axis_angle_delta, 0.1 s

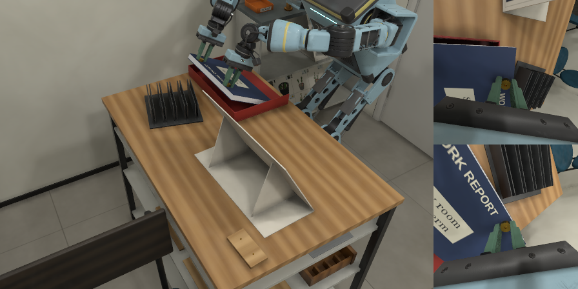R 696 -128 133, 47 1 -88, 85 -28 45, 20. L 695 92 131, 46 1 -89, 87 -18 46, 19. Base. Camera 1399 1247 1020, -37 -65 -66, -87 49 0

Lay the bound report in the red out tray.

right position: -1.4 -0.1 -2.3; rotation: -0.05 1.00 -0.04 7.6; gripper: 0.0
left position: -1.6 0.1 -2.6; rotation: 0.00 1.00 0.09 8.0; gripper: 0.0
base: 0.0 0.0 0.0
